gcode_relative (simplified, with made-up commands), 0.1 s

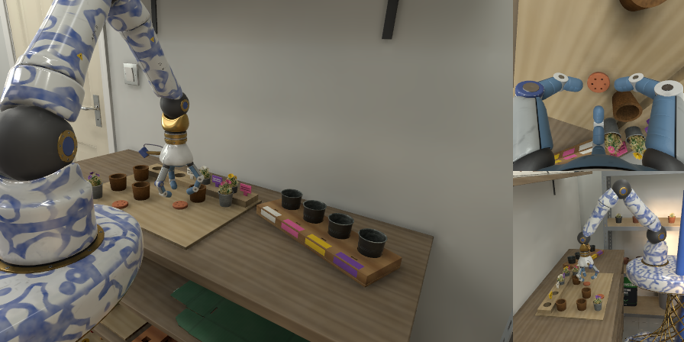R 458 114 51, 0 -1 -100, 100 1 0, 51, tips 0 -33 134, 29 16 134, -29 17 134. Base. Camera -167 -523 435, 81 49 -33, 53 -84 5

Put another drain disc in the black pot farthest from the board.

G91 G1 X1.2 Y-2.7 Z-6.4 A0.0 B0.0 C0.0 S50.4
